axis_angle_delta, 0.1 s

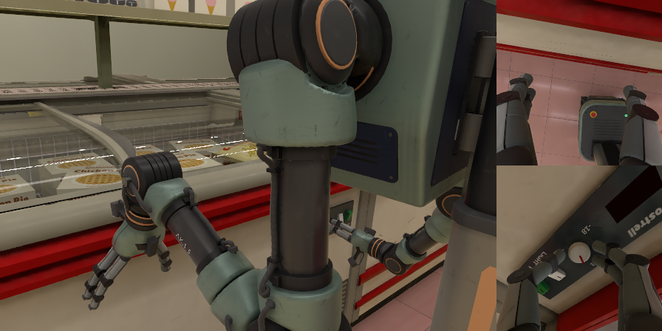R 417 -490 576, 100 -10 0, 7 77 64, 39, tips 0 -29 146, 12 27 147, -12 27 147. L 398 240 715, 34 0 -94, 0 -100 0, 126, tips 0 75 145, 12 -74 147, -12 -74 147. Camera -175 551 1131, 66 -70 -29, -72 -70 4

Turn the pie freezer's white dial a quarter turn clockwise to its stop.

right position: 0.5 0.0 0.0; gripper: 2.9; thumb: 0.0 0.5 0.0; index: 0.0 -0.6 0.0; middle: 0.0 -0.6 0.0
left position: 0.0 0.0 0.0; rotation: -1.00 0.07 0.07 0.1
